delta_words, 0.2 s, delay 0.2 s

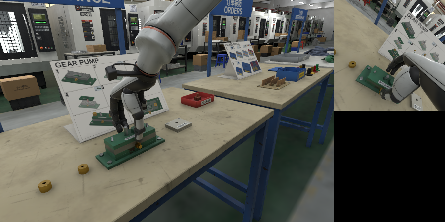R -123 265 528, 0 100 1, -67 -1 74, 66, tips 21 23 177, 33 110 178, 9 110 178, -14 57 93, -30 55 84. Camera 336, -1 36 93, 100 4 0

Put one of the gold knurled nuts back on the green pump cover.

R left 18 up 37 near 19 close 21t500512500i501488500m500488500r500500500l500500500
